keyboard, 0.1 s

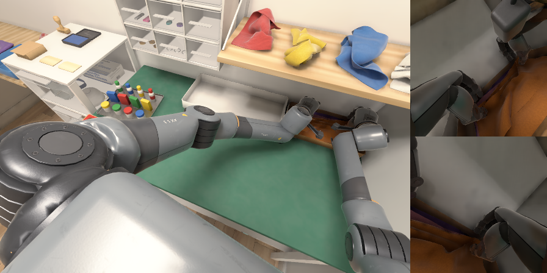R 599 568 456, 28 88 39, 51 -48 72, 25, tips 17 26 124, 25 68 125, 6 68 125, -14 68 121. L 431 571 497, 30 89 35, -57 46 -68, 24, tips 17 -26 124, 25 -67 125, 6 -67 125, -14 -67 121. Base. Camera 609, 0 83 56, 100 0 0

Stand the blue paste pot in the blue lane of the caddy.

L> d1 w2
